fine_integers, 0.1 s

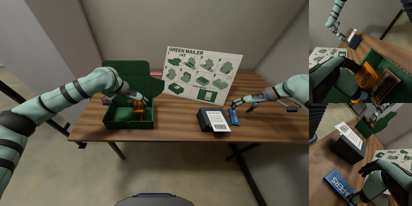R 548 -461 854, 7 -2 -100, 32 95 0, 58, tips 13 4 105, 18 75 106, 3 75 105. L 542 80 886, 16 0 -99, 1 100 0, 49, tips 13 -9 104, 17 -71 105, 3 -72 105. Base. Head 0 34. Camera 200 -1 1279, 68 0 -73, 0 -100 0
54777,-46053,85373,4917,30313,-115,5791,1301,417,10465,1781,7476,10581,345,7462,10520,54243,8045,88595,170,29849,-25,4927,1299,-948,10421,1743,-7110,10524,319,-7159,10512,0,0,0,-17,5950

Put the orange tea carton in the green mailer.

54699,-46058,82068,5035,30304,-125,5824,1315,382,10464,1777,7497,10580,348,7462,10550,54253,8155,86445,168,29850,-24,3461,1367,-2765,10135,1723,-5802,10409,328,-6455,10404,-2,-8,3,-13,5950
